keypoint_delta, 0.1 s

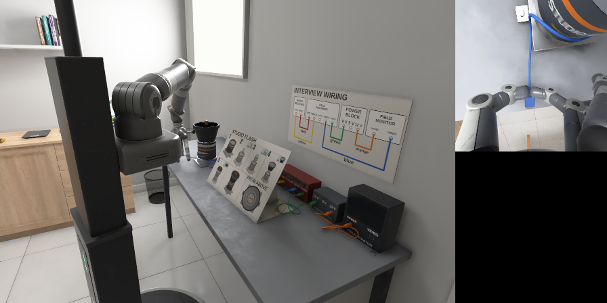R -277 538 1471, 7 100 -5, 25 -6 -97, 0, tips 0 -15 158, 30 117 163, 0 8 160, -30 117 163. Base. Camera 579, 0 33 94, 100 -1 0

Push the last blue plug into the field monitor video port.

R498499500499501505501500496t500504498i500501500m500494497r500500500 B500500500
